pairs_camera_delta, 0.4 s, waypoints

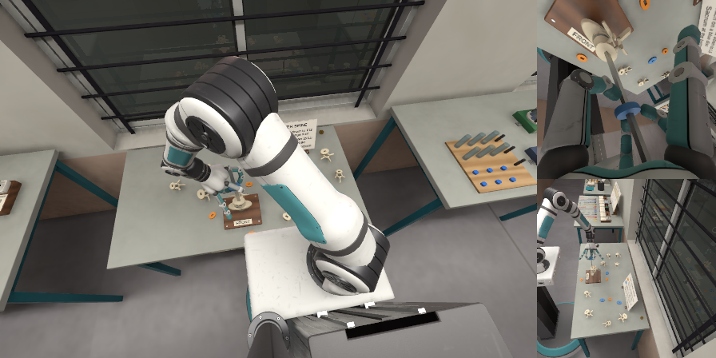R -119 34 822, 56 34 75, 82 -35 -45, 39, tips 0 -25 131, 100 -33 140, 17 24 133, -17 23 132, -102 -33 138. Base. Camera 981, 0 -48 -88

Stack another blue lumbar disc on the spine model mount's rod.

position x=-2 y=+40 z=+72 rotation rx=+0.0 ry=-0.4 rz=+0.2 grip=-15 thumb thumb_x=+0 thumb_y=+0 thumb_z=+0 index index_x=+2 index_y=-1 index_z=-1 middle middle_x=-3 middle_y=-3 middle_z=-2 ring ring_x=+2 ring_y=-3 ring_z=-2 little little_x=+0 little_y=+0 little_z=+0 | base forward=+0 left=+0 turn_left=+0.0
